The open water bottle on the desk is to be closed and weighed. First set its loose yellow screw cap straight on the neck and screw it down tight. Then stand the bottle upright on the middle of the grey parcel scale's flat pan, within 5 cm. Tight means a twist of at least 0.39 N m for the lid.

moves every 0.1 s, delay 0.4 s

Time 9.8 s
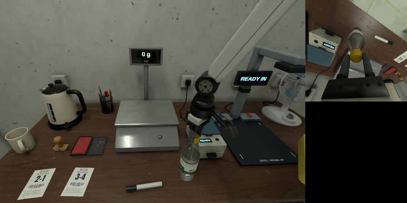C531 R536588335500600500413500451031

hold
hold
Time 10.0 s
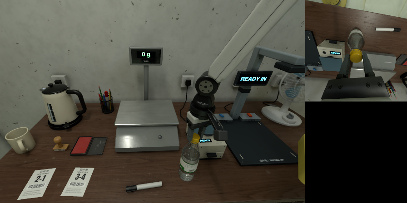C531 R536588335500600500401500484031

hold
hold
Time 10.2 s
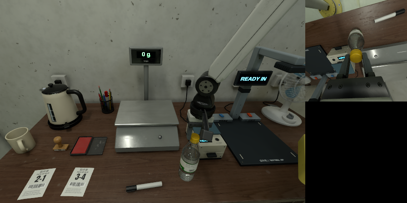C531 R536588335499600500400500498031

R500502500500502499500
R501503500500504499500
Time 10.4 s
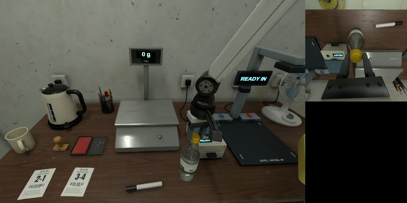C531 R536588335499600500403499474031

R501505499500506499500
R502506499500509499500
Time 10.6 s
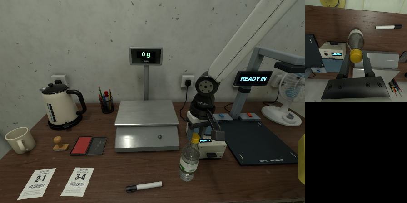C531 R536588335499600500403500474031

R502507499500512499500
R502508499500516499500
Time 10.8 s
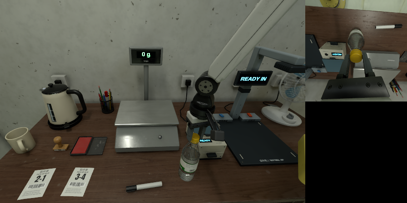C531 R536588335500600500403500476031

R502509499499521499500
R502509499499527499500
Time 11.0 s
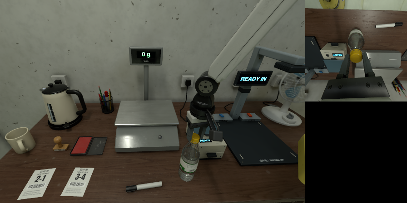C531 R536588335500600500402500482031

R502509499500537499500
R502510498500545499500
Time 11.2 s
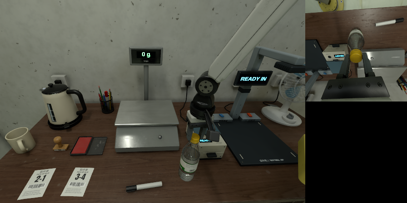C531 R536588335500600500400500493031

R502511498500549499500
R503512498499551499500
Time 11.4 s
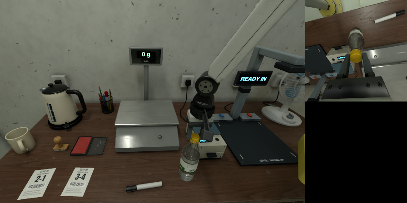C531 R536588335500600500401500511031

R500500500500494500500
R500500500500498500500
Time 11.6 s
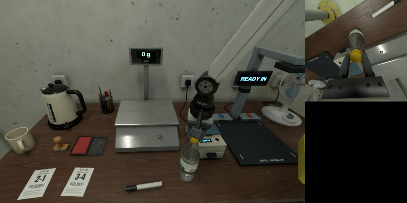C531 R536588335500600500409500541031

hold
hold
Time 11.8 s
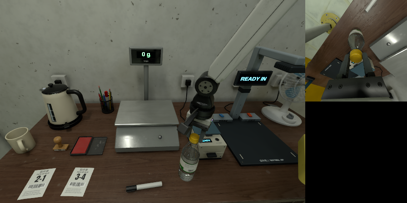C531 R535589335500600500428500570031

hold
R500492501
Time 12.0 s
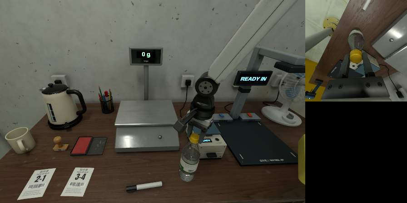C531 R536589335500600500421500562031

R500481500
R499464500
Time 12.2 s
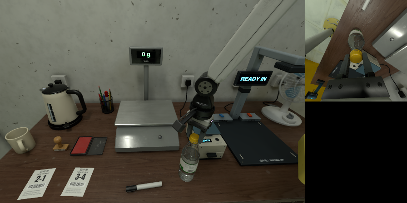C531 R535589335500600500427500568031

R499450501
R496441507500501500500
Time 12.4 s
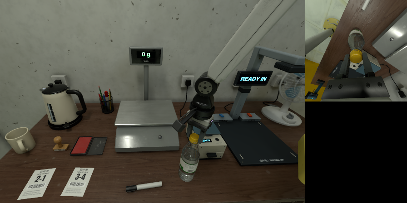C531 R535588335500600500427500568031

R492442514
R484451527500503500500
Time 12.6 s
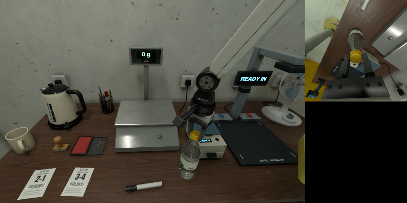C531 R535584335500600500427500568031

R478463538500505500500
R473478548501507500500
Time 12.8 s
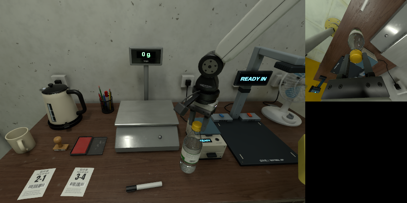C531 R535570336500600500427500569031

R471490552501508500500
R470497553500508500500
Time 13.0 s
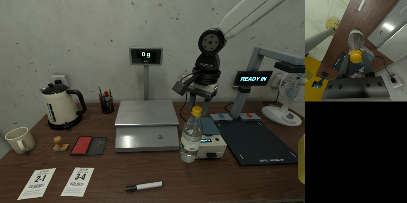C531 R533561339500600500428500569031

R469499553500508500500
R469500553501508500500
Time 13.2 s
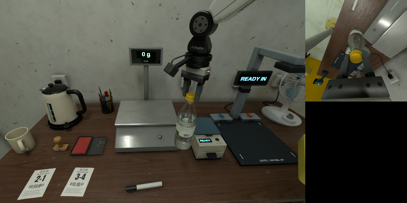C531 R528554348500600500431500572031

R470500553501508501500
R471500551501506501500
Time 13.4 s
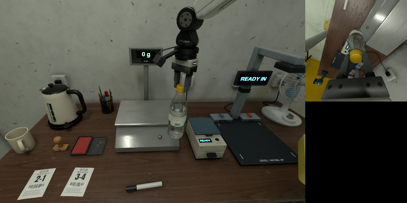C531 R522553359500600500435500576031

R473499548501505501500
R476499542500503500500
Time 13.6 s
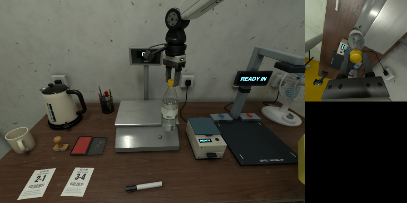C531 R514553373501600500441501581031

R480499535500502500500
R482499531
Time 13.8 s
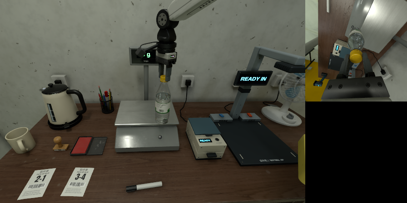C531 R508554384500600500445500584031

R483499529
R485503526
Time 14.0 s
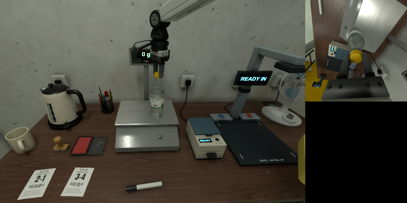C531 R503554393500600500447500585031

R486507523
R489510519
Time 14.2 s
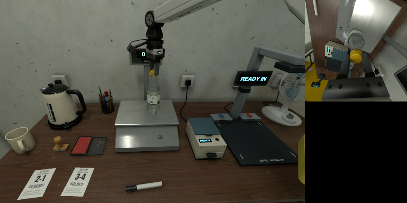C531 R500554397501600500448501585031

R492513513
R496515507
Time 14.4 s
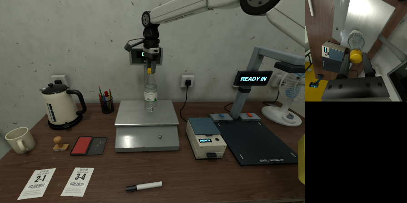C531 R496555405501600500448500585031

R498513503
R500507501
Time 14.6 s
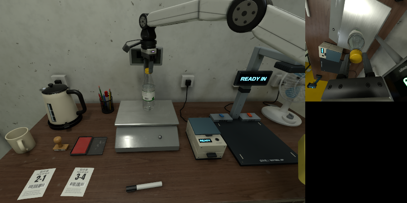C531 R493557409501600500448500585031

R500502500
hold
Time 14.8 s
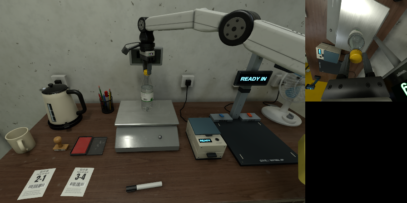C531 R493560410500600500448500585031

hold
R500502500500500500528
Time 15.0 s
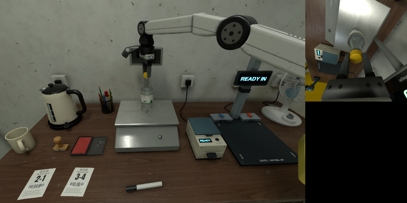C531 R492563411500600500448500585031

hold
hold
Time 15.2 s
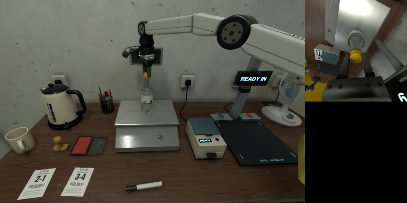C531 R492563411500600500448500585031

hold
R500498500
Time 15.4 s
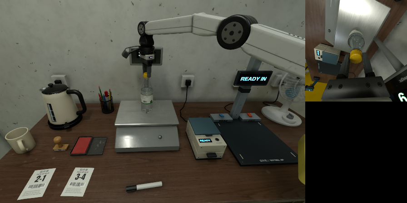C531 R492563411500600500448500585039

R500491500
R500483500501500501500
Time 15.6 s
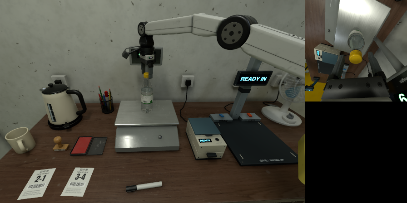C531 R492563411500600500448500585059

R501475499504500503500
R503471497506500505500
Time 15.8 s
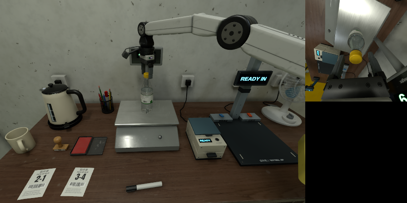C531 R492563411500600500448500585059

R505473494507500507500
R508481492507500508500
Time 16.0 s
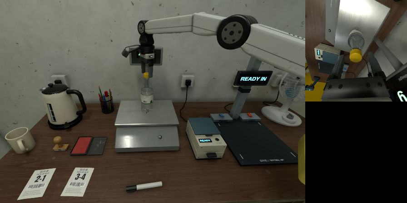C531 R492560411500600501448499585059

R510486491507500508500
R511488489508500508500
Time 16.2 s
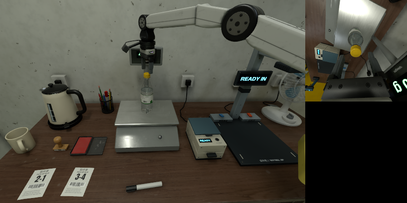C531 R493554410496600505448494585059

R514489485509500508500
R516490483509500508500
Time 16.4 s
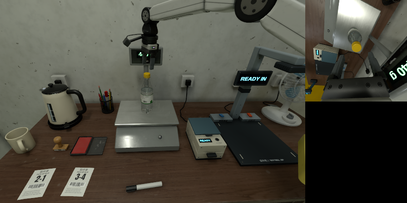C531 R494549409491599510449487585059

R515492485506500506500
R511494488503500503500
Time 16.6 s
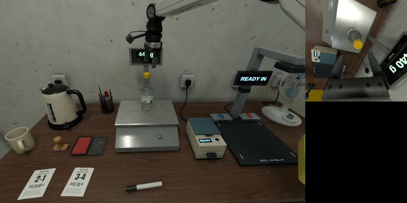C531 R497547407485598516450479584059

R506497493
hold
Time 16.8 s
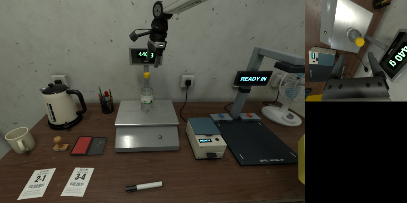C531 R500544403479595522451470582059

hold
hold
